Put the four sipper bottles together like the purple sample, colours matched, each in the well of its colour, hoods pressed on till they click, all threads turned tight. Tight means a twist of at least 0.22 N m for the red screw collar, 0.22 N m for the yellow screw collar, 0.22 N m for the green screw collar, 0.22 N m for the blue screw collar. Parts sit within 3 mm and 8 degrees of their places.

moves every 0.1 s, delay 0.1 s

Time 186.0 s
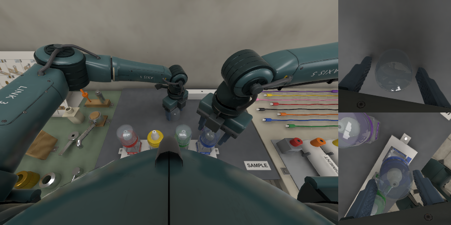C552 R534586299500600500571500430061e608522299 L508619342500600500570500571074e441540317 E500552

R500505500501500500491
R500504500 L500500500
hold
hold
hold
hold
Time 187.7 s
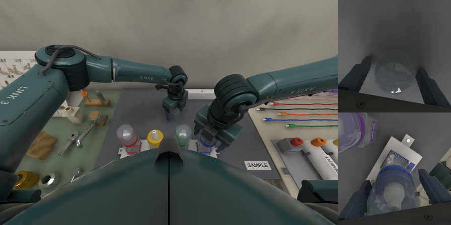C552 R534598299500600501571500430078e607527301 L508619342500600500570500571074e441540317 E500552

R500511500
R500511499499500500500
R500511499
hold
hold
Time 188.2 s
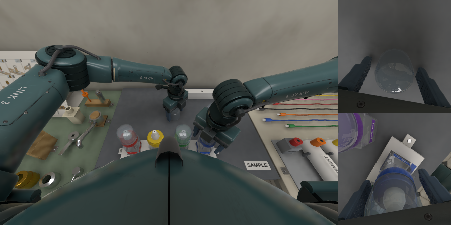C551 R534600299500600501571501430078e607529301 L508620343500600500570500571074e441540318 E500552

L500500501500500500473
hold
hold
hold
hold
hold
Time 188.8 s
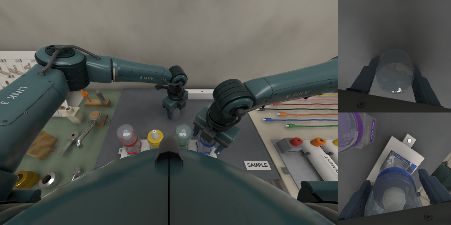C551 R534600299500600501571501430078e607529301 L508619343500600500570499571052e441540318 E500552

R501505500
R501496500
R500479500 L500495500
R500458500 L500485500
R500447500 L496472496
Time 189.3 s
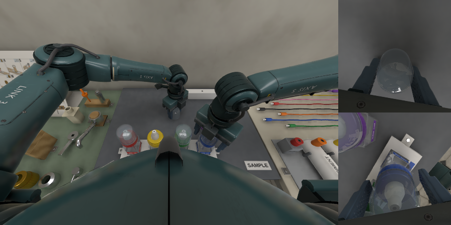C552 R534593299500600500571500430078e608527300 L508618342500600500570500571050e441540317 E500552

R500448499e503470489 L489460491
R507458498 L482455485
R518471495 L477455479
R532484495 L476458474
R543493500 L476461469500500501500e470471488
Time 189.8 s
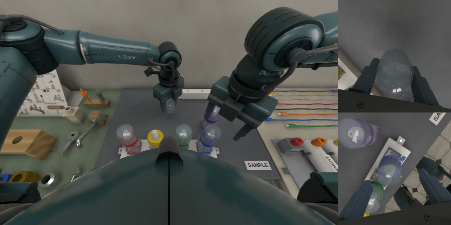C552 R539571297500600500571500430078e613515293 L500596335501600501570499571050e431527316 E500552

R546499511 L478464464
R543502525 L481467461
R534504531 L485470457
R521504528 L490474454
R511503519 L495480453
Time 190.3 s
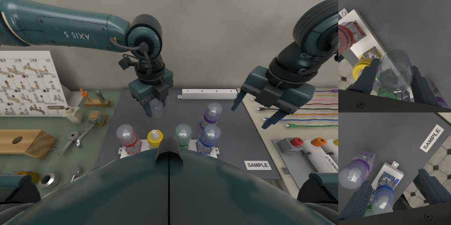C552 R560571307499600500571500430078e627524275 L490577314500600501570499571050e416515309 E500552

R504502509 L499489457
R501501503 L501500466e505492499
L502511480e506498502
L502513491
hold
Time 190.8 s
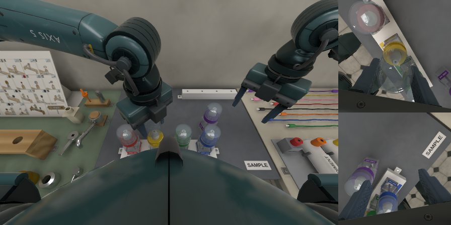C552 R562572311500600500571500430078e628525275 L489576297500600501570500571050e416510307 E500552

L500502500
hold
hold
hold
L502507501
L503515502
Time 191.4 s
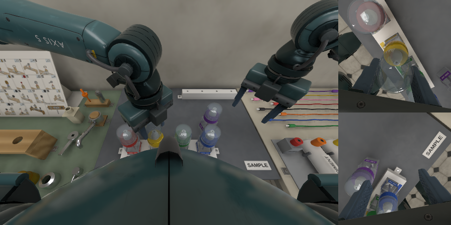C552 R562572311500600500571500430078e628525275 L490577297500600500570500571050e417510307 E500552

L502517502
L500515501
L500512500500500500510
L500509500
L500506500500500500497
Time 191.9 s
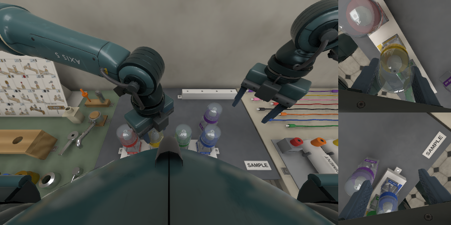C552 R562572311500600500571500430078e628525275 L490585297500600500570500571057e418514310 E500552

L500504500500500500490
L500504500
L500506501
hold
hold
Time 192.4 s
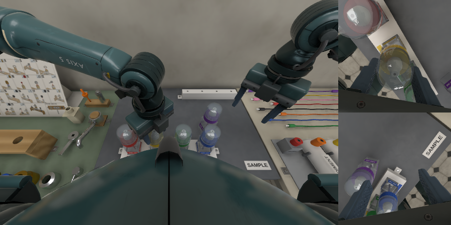C551 R562572311500600500571500430078e628525275 L490587298500600500570500571053e419516310 E500552

L500502500
hold
hold
hold
L500500500
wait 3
L500500500500500500513
hold
hold
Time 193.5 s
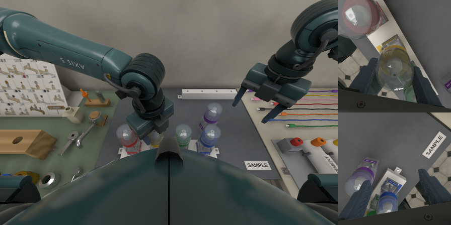C552 R562572311500600500571500430078e628525275 L490587297500600500570500571060e419516310 E500552

hold
L500504500500500500511
L500515500
L500524500
L500525501
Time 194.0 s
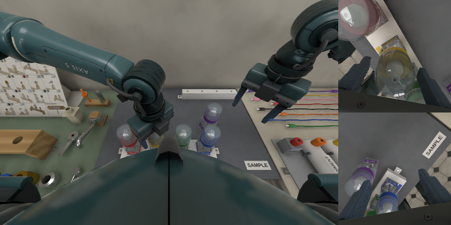C552 R562572311500600500571500430078e628525275 L490591297500600500570500571078e419517311 E500552

L500521501
L500516500
L500512500
L500510500
L500512500500500500500
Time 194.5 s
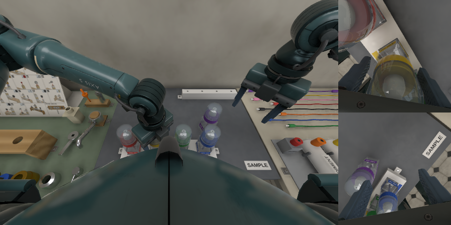C551 R562572311500600500571500430078e628525275 L490600298500600500570500571078e420523313 E500552

L499512500
hold
hold
hold
L499501500
R500500501 L499488500
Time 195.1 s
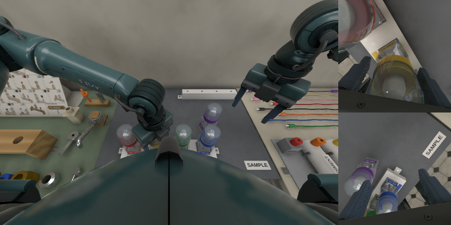C551 R562572311500600500571500430078e628525275 L490600298500600500570500571078e420524313 E500552

L500466500
L500448499e494468490
L499445499e493467488
L497449500
L485461503
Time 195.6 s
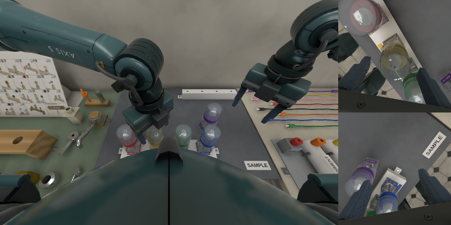C552 R562572311500600500571500430078e628525275 L490579298500600501570500571078e418513309 E500552

L470474506
L456486509
L447493511
L444498512e448515463
L443501512e452515458
